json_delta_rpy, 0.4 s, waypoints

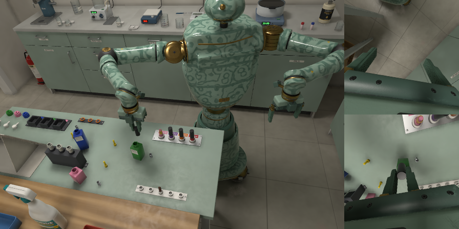R 355 -467 161, 0 -2 -100, 35 94 -2, 20. L 399 198 132, 0 0 -100, 0 100 0, 110. Base. Camera 1125 -323 952, -72 2 -69, 12 99 -9

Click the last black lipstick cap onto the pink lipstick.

{"right": {"position": {"x": -57.5, "y": 92.8, "z": -28.5}, "rotation": {"roll": 0.7, "pitch": 0.1, "yaw": 0.0}, "grip": 0.00}, "left": {"position": {"x": 0.1, "y": 0.0, "z": 0.1}, "rotation": {"roll": 0.0, "pitch": -0.1, "yaw": 0.0}}}
